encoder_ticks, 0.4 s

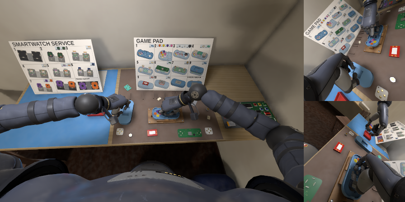R joints 40 37 -65 100 75 -59 -44, 425 -60 30, 0 0 -100, -2 100 0, 4, tips 18 33 106, 18 60 108, 7 44 70, -10 41 61, -22 40 56. L joints 46 64 -80 131 31 -51 45, 399 168 88, 0 0 -100, -83 56 0, 4, tips 18 -34 106, 18 -61 108, 7 -44 74, -10 -41 66, -22 -39 60. Torso joints 818. Base. Head 4 58. Camera 119 5 652, 53 4 -85, 7 -100 0
2498,2467,1310,3189,2902,1377,1552,4,18,33,106,18,60,108,7,44,70,-10,41,61,-22,40,56,2576,2777,1140,3535,2398,1466,2560,4,18,-34,106,18,-61,108,7,-44,74,-10,-41,66,-22,-39,60,818,0,0,2048,2094,2708

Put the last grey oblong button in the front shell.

2533,2500,1338,3194,2973,1326,1501,4,18,32,106,18,61,108,7,43,74,-10,41,65,-21,40,58,2576,2776,1140,3535,2399,1465,2559,3,18,-33,106,18,-61,108,7,-44,74,-10,-41,66,-22,-39,59,818,0,0,2048,2093,2708
